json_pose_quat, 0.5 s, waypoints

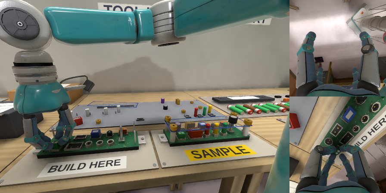R 439 -90 890, 1 0 -100, -69 72 0, 16, tips 0 -15 122, 16 0 122, 0 15 122, -16 0 122. L 312 398 1148, 0 0 -100, 0 -100 0, 126, tips 0 73 123, 73 0 123, 0 -73 123, -73 0 123. Base. Head -46 17. Camera 142 -67 1056, 67 -69 -29, -72 -70 0
{"right": {"position": [0.439, -0.090, 0.890], "rotation": [0.003, -0.373, 0.928, 0.000], "gripper": 0.016, "thumb": [0.000, -0.015, 0.122], "index": [0.016, 0.000, 0.122], "middle": [0.000, 0.015, 0.122], "ring": [-0.016, 0.000, 0.122]}, "left": {"position": [0.312, 0.398, 1.148], "rotation": [0.000, -1.000, 0.001, 0.001], "gripper": 0.126, "thumb": [0.000, 0.073, 0.123], "index": [0.073, 0.000, 0.123], "middle": [0.000, -0.073, 0.123], "ring": [-0.073, 0.000, 0.123]}, "base": [0.000, 0.000, 0.000], "head": [-0.799, 0.297]}

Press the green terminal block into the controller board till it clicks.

{"right": {"position": [0.439, -0.090, 0.896], "rotation": [0.004, -0.373, 0.928, 0.000], "gripper": 0.013, "thumb": [0.000, -0.013, 0.123], "index": [0.013, 0.000, 0.123], "middle": [0.000, 0.013, 0.123], "ring": [-0.012, 0.000, 0.123]}, "left": {"position": [0.311, 0.398, 1.148]}}
